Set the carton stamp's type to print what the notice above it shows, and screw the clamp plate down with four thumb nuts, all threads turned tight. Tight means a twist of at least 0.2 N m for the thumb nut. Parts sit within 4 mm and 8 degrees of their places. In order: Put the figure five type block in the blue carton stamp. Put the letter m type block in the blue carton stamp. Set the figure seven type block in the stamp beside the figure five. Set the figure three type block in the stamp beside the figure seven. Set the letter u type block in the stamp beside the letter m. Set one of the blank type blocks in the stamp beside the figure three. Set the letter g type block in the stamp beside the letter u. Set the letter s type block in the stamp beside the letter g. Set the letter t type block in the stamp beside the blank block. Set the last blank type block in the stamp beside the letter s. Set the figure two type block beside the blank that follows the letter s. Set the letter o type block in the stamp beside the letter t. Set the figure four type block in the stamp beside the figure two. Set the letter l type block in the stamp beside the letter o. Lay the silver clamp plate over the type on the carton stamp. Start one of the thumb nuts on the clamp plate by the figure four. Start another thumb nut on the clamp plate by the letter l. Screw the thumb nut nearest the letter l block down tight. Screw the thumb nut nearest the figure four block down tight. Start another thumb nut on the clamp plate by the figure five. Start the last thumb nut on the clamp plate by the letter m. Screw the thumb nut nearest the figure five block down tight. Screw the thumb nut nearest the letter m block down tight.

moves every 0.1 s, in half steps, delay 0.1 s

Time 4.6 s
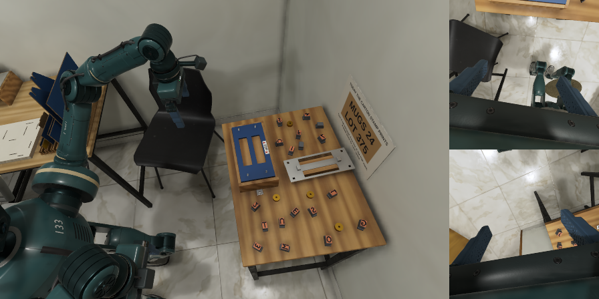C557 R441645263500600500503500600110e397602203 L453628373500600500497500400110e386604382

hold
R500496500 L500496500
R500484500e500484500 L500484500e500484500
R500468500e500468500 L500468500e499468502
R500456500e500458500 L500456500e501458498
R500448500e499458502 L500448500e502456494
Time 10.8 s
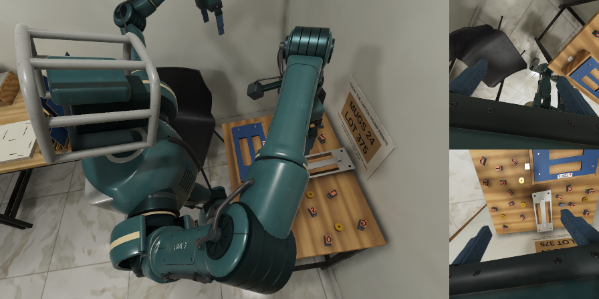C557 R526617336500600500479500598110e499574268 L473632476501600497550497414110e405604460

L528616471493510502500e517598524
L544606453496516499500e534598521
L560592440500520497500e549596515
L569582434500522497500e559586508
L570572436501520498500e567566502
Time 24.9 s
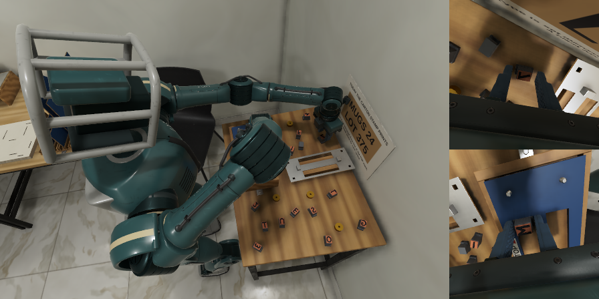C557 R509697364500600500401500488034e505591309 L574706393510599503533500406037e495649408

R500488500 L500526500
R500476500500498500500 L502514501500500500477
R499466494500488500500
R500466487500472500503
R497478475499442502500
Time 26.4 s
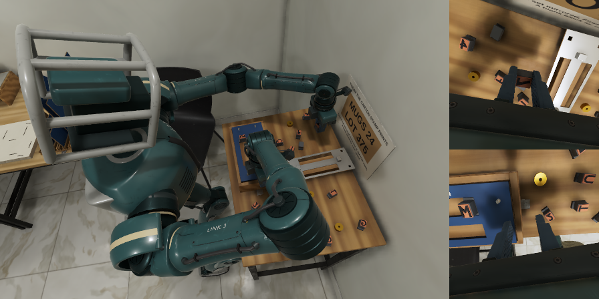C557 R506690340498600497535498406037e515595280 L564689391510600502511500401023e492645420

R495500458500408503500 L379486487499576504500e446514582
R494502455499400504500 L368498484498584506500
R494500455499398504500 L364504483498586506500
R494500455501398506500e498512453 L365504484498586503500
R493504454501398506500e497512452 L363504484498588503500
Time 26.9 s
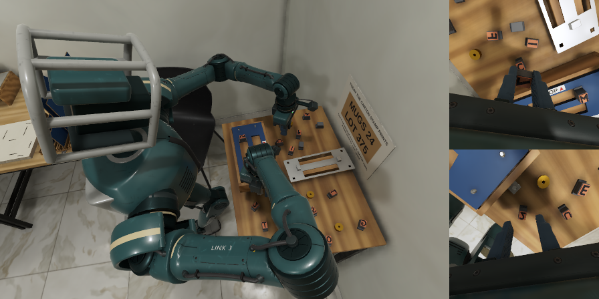C557 R505690329497600496595501469037e517600267 L530686388506600496441500419023e477648441

R493510454501398506500e498518453 L364502483496586502500
R496516454501396506500e497522455 L367502482494584501500
R494520455502398507500e496522456 L387502485496574499500
R493522454502398507500e493522457 L423502491497550500500
R496522454502398507500e491522460 L458502495499528502500
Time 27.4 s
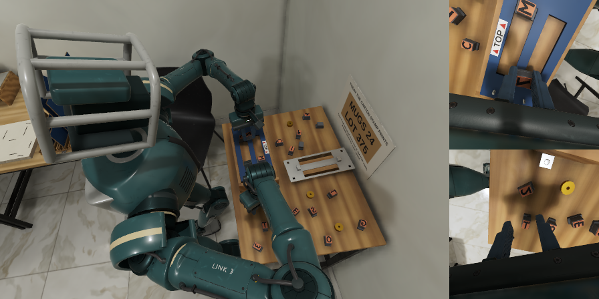C557 R503693316496600495579506561037e516605254 L497687384503599490402501479023e461650453

R496520454502396507500e488520460 L482502496
R494520455501396508500
R494520455501398508500
R494522455502398507500
R494522455502398507500e483534451
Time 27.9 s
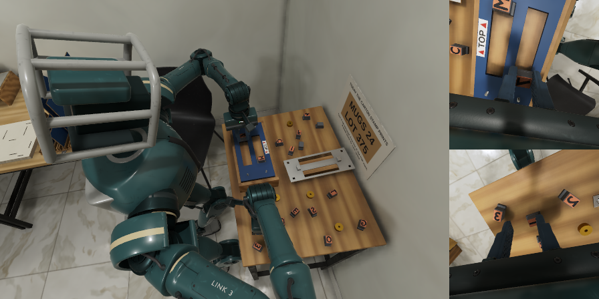C557 R502699304495600493494507600037e513610242 L494687384501599490401500487023e459650454

R493520454501400508500e477546444
R494520455503400510500e474538449
R497518462504414508500e473528456
R497514475501442506500e484526472
R497508485500468503500e488524483
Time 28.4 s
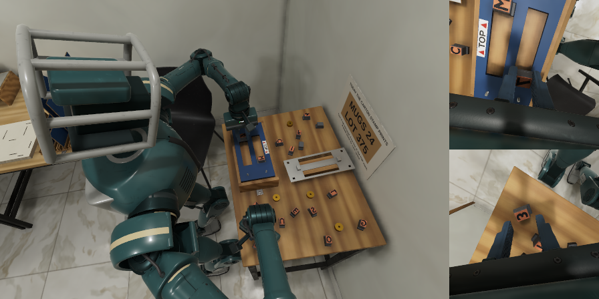C557 R500704293494599492420501560037e507620229 L494687384501599490401500487023e459650454

R499502494500486500500
hold
hold
hold
hold
L500504500500502500500
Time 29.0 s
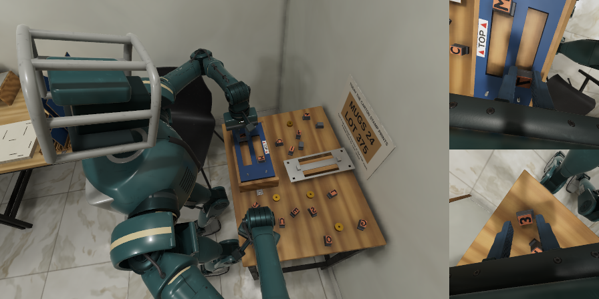C557 R500705291495599491414500552037e505623226 L494687384501599490401500487023e459650454

L500510500500504500500
L500522500
L500532500
L499532502
L499524502
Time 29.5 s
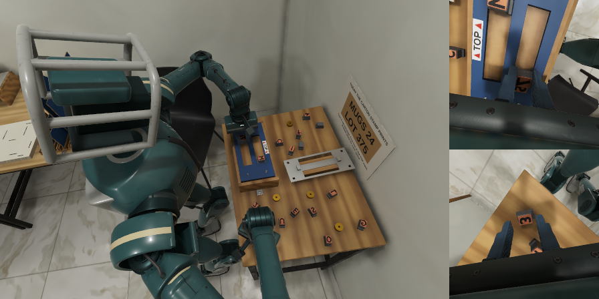C557 R500705291495599491414500552037e505623226 L494692384501599490401500488023e458652454

L499514502
L500508503
L500506503
L500506503
hold
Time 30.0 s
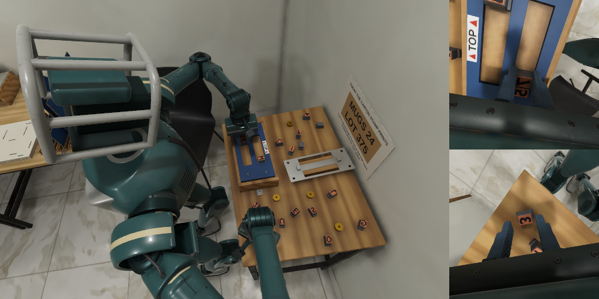C557 R500705291495599491414500552037e505623226 L494696384501599489401500488023e457653455

hold
R500508503
R501516506
R501526506
R500532503 L499502502500500500511
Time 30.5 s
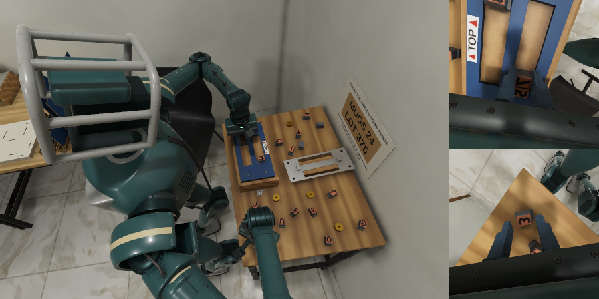C557 R500707292495599491414500552037e506624227 L494696384501599489401500488023e456653455

R500524500
R500512500500500500477 L500500500
R500506500
R500502500
hold
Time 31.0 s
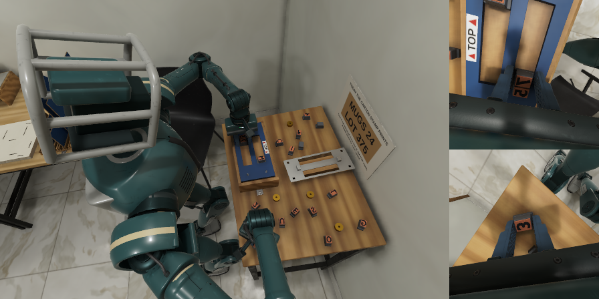C557 R500712292495599491414500552024e508626229 L493696384501599489401500488034e456653455

hold
hold
R500498500 L500496500
R500484500 L502476501
R500468500 L510452503500502500505
R500448503500502500500 L543444513503504500500
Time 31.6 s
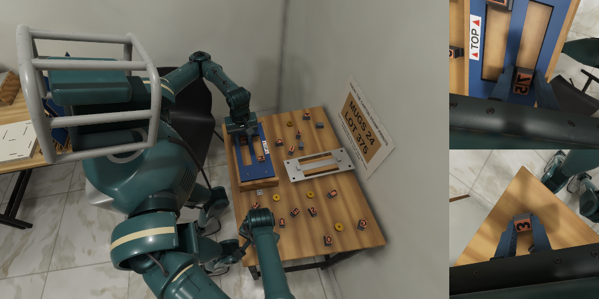C557 R500710292495599491414500552023e507626229 L494692385501599489401500489035e457652455

R500434510500510500500 L577452527504508501500
R497428543501534498500e515458527 L606472537506512499500
R496430580502562494500e540452566 L619490542506514499500
R495440608502584494500e552454596 L624502546507514501500
R491452622504600495500e551462611 L625504544508514499500
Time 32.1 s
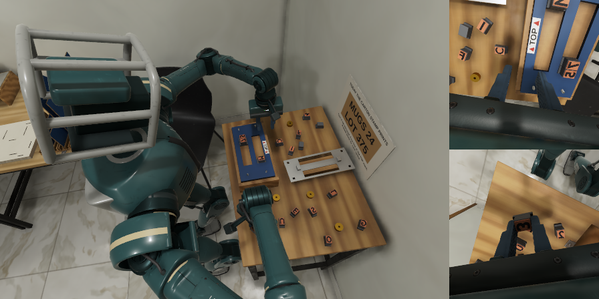C557 R500692304496600493436502577023e510616234 L519684393500600493400500498039e466647450

R492474631506606495500e544470623 L624502543507514498500
R492492633506608495500e534480628 L616502543507512498500
R491500635507610498500e524488628 L590502534507510498500
R491504635507610501500e513494627 L557502521
R491504635507610501500e501496622 L527500511504502498500
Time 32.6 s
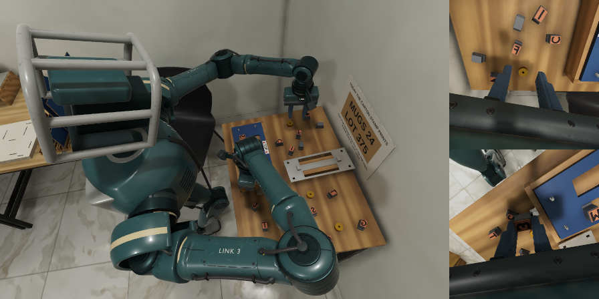C557 R497687340496600501531500595023e520608268 L547684403499600499400499509039e481643438

R493504636508610503500e490498617
R494502635508608503500
R496502626508602503500
R496502593506576505500
R500502558505548504500
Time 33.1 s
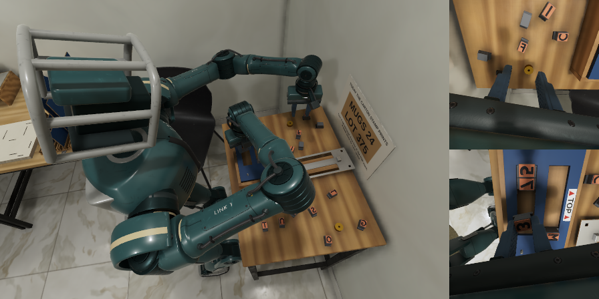C557 R494687375498600508596499528023e517608300 L549684404500600500400500510039e483642436

R502502527504524501500
R501502508
hold
hold
hold
R501506498500502500500
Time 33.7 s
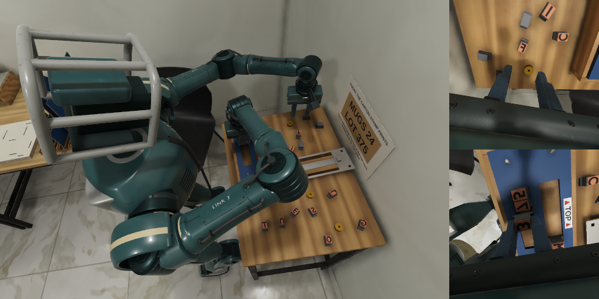C557 R494688380499599511599500513023e515609306 L549684404500600500400500510039e483642436

R501512498500504500500
R501524498
R500532500
R500530500
R502524501
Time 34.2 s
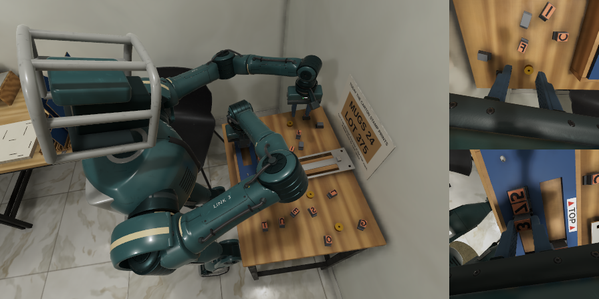C557 R494693380499599511599500511023e515611307 L549684404500600500400500510039e483642436

R500516503
R499508504
R500504503
R500504500
R500504500
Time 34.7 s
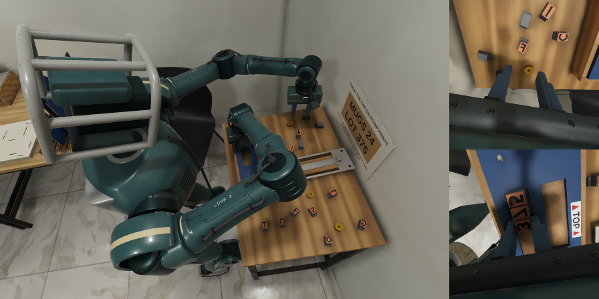C557 R494696380499599511599500511023e515613308 L549684404500600500400500510039e483642436

hold
hold
R500500500500500500511
hold
hold
hold
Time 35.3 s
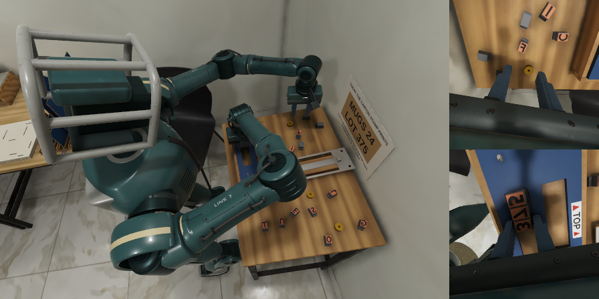C557 R494697380499599511599500511034e515613308 L549684404500600500400500510039e483642436

R500496500
R500480500
R501462498500502500500
R504464488499510502500
R511478473499520502503
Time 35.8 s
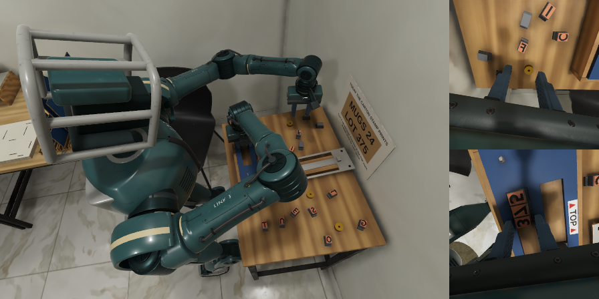C557 R494693380499599511599500511034e515611307 L549684404500600500400500510039e483642436

R523492444498540503500
R533498419495558506500
R538500406495568506500e510470422 L501500498
R538500403494570505500e506468418
R538500403495570504500e501474417
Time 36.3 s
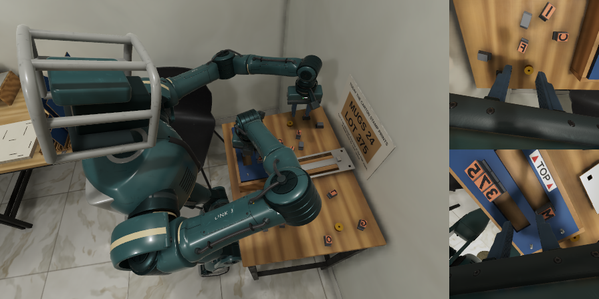C557 R501690364499600508595504469037e518605292 L550684404500600500400500510039e483642436

R539502401495572504500e496478414
R539504401495572504500e492482415
R538510403495570504500e490488419
R541528402495570504500e491498424
R539544404496570502500e494516429
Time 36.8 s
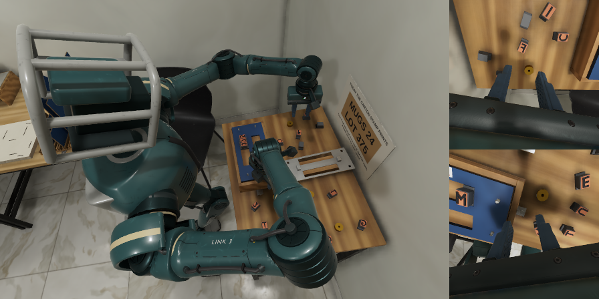C557 R512691337500600504555504416037e517599269 L550684404500600500400500510039e483642436

R538552406494570501500e500550416
R536554409494566501500e499578408
R527544433496548499500e495568428
R515526461497528500500e494536462
R508512483498512499500
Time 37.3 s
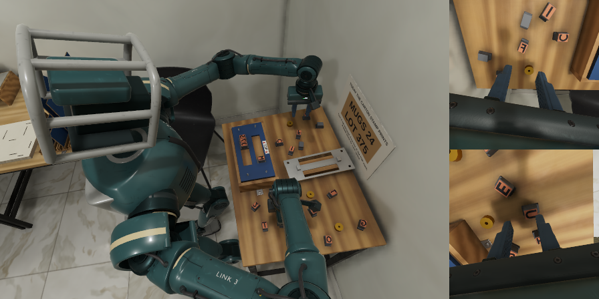C557 R521704313500600501498501400037e516612247 L550684404500600500400500510039e483642436

R504504495498504499500
hold
hold
hold
hold
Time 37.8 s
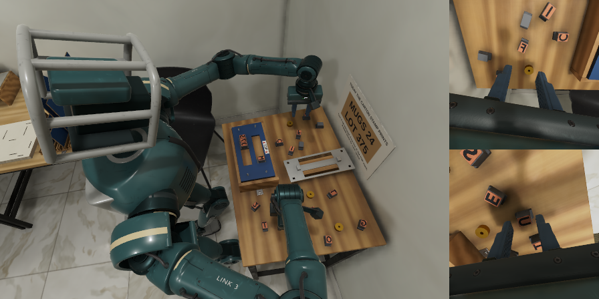C557 R522705311500600500492500400037e515614245 L550684404500600500400500510039e483642436

R500498503
hold
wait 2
R498510499500492500500
R498520499500486500500
R498528499500490500500e505528496
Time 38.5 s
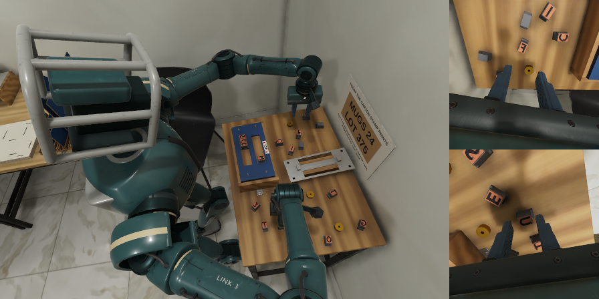C557 R522706311500600500494500400037e516614245 L550684404500600500400500510039e483642436

R500532500e506540495
R500526500
R500514500500500500477
hold
hold
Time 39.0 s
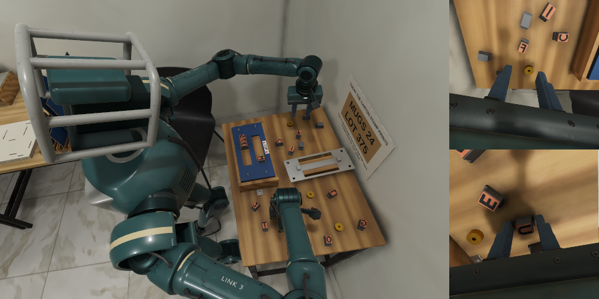C557 R522712311500600500499500400034e517621245 L550684404500600500400500510039e483642436

hold
R500496500 L502502501
R500476500 L510512503500500497500
R500448503500498500500 L526526505501500496500
R496418515500486500500 L554546512502500491500
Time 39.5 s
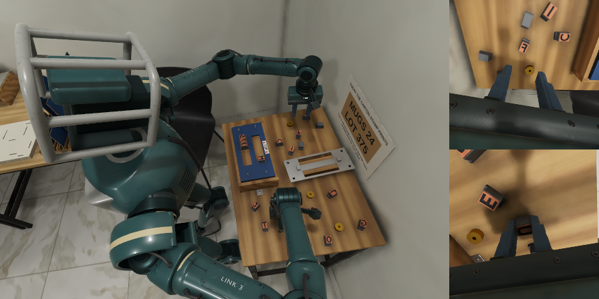C557 R522710311500600500499500400023e517620245 L551685404501600500400501510039e483642436

R491398534500472500500 L578564517503502487500
R484410569500444500500 L588572520504502485500
R477438601499418502500e524468587 L585568521504500485500
R475470617499404502500e529484609 L563552516504500488500
R474492622502400501500e526502617 L537534511503500492500
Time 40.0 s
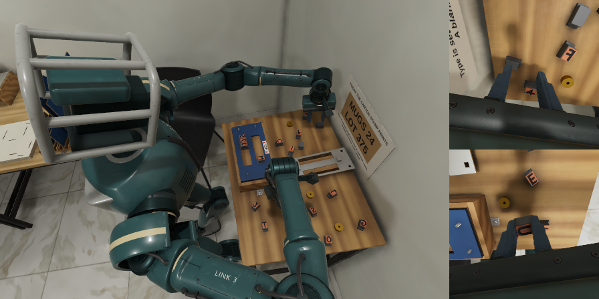C557 R519688325500600500539499408023e518609254 L570701408511599502401510510039e490646422

R472502620502400501500 L518514504
R472504620501400498500
R473504619501402498500 L502500501501500498500
R475502610502408501500
R482502582502432501500
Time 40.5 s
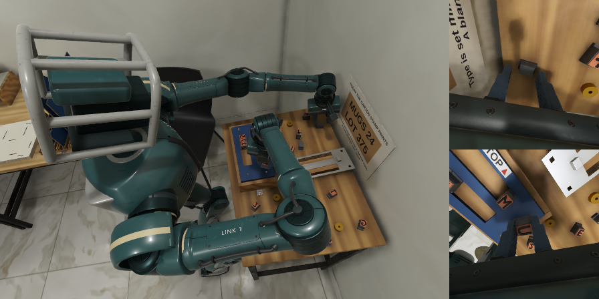C557 R512687358500600499597500477023e522613286 L575705410514599504401514511039e493647416

R490502548501460498500
R497502520501482498500
hold
hold
hold
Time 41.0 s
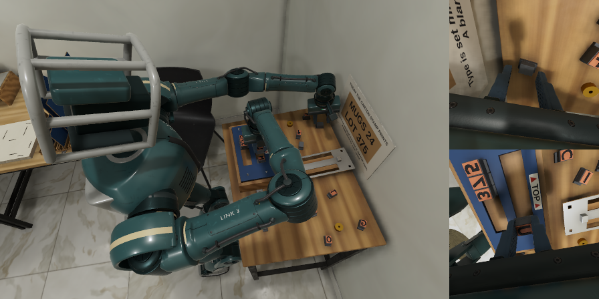C557 R509688370500600500599500513023e520616298 L575705410514599504402514510039e493647417

hold
hold
hold
R501500498
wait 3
R500506500
R498512499502502501500
R497524500
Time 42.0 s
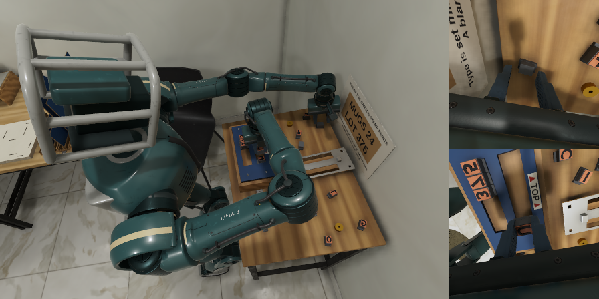C557 R509688370500600500599500513023e520616298 L575705410514599504402514510039e493647417

R500534500
R500532500
R500524500
R500514497
R501508496
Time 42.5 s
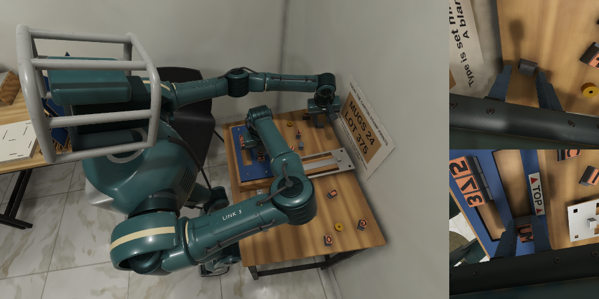C557 R509696370500600500599500512023e521620298 L575705410514599504402514510039e493647417

R500506497
R498506499
hold
hold
L499502494
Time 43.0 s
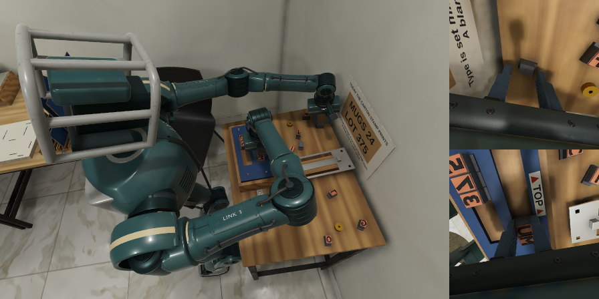C557 R509697369500600501599500512023e521621298 L575705410514599504402514510039e493647417

L499504492500502500500
L499516494
R501502498500500500511 L498528499
L500526500
L500514500500500500475
